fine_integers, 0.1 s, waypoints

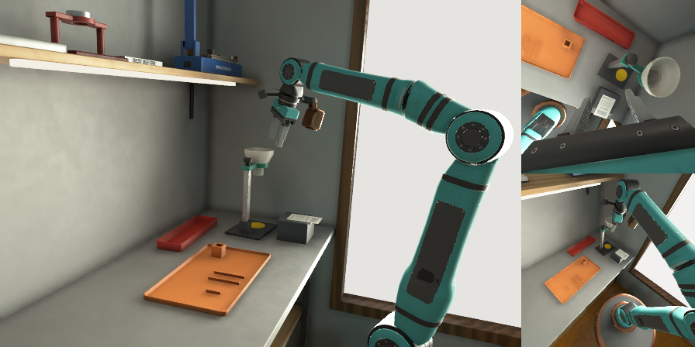R 539 38 363, 31 3 -95, 88 -39 28, 60. Camera -387 993 503, 71 -68 -19, -69 -72 4
53889,3773,36304,24610,16485,4245,6013

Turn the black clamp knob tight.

53273,3706,36466,24523,16427,4433,6013
